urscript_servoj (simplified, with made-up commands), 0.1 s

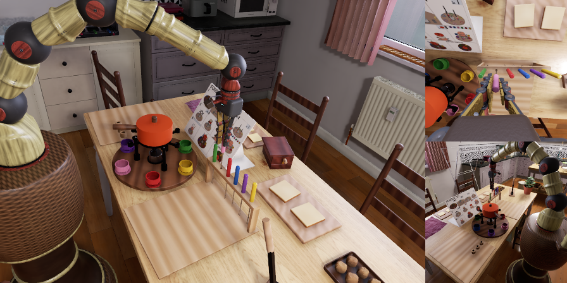R joints 42 31 19 68 0 62 -28, 550 -472 269, 0 1 -100, -25 -97 -1, 13. Torso joints 249. Base. Camera -231 -1028 927, 65 50 -57, 65 -75 7
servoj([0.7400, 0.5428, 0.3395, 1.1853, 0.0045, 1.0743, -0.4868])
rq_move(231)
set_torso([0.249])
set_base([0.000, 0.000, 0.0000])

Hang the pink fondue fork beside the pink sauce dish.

servoj([0.7397, 0.5351, 0.3271, 1.1789, 0.0045, 1.1002, -0.4863])
rq_move(255)
set_base([0.000, 0.000, 0.0003])
